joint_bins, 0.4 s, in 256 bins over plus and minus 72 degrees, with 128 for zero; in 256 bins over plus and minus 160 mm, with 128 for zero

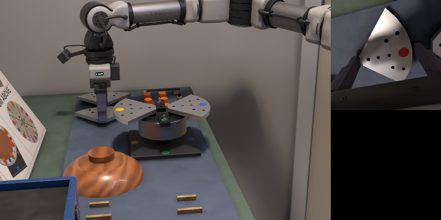R joints 56 94 -91 81 -86 89 16, 813 -159 32, 1 0 -100, 15 -99 0, 95. Torso joints 570. Camera 589 959 446, 6 -94 -35, -100 -6 -3

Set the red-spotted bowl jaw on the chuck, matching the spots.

128 128 128 128 128 128 128 182 128
